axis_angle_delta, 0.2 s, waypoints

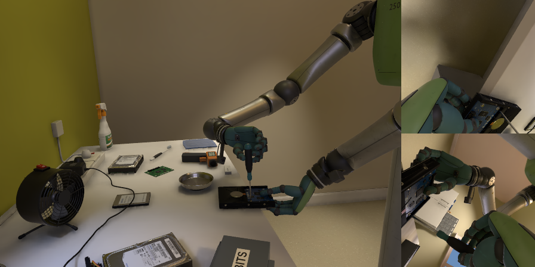R 580 -17 137, 38 92 -10, -92 38 2, 13, tips 14 30 126, 21 58 125, 4 58 124, -12 66 122, -27 70 109. L 527 -25 4, 84 -54 -6, -4 -18 98, 10, tips 16 -31 126, 22 -57 124, 4 -54 121, -12 -53 120, -28 -62 109. Camera 878 607 373, -25 -94 -24, -96 27 -4

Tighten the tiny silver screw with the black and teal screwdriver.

right position: 0.0 0.1 0.0; rotation: 0.00 0.00 1.00 3.5; gripper: 0.0; thumb: 0.3 2.8 -1.0; index: -0.1 -1.3 -0.5; middle: 0.1 -1.2 -0.6; ring: 0.0 0.0 0.1; little: 0.0 0.0 0.0
left position: 0.0 0.0 -0.2; rotation: 0.77 0.64 0.01 0.1; gripper: 0.0; thumb: -0.1 -2.2 -0.7; index: -0.1 0.9 -0.3; middle: 0.1 0.5 -0.3; ring: 0.0 0.0 0.0; little: 0.0 -0.1 0.0
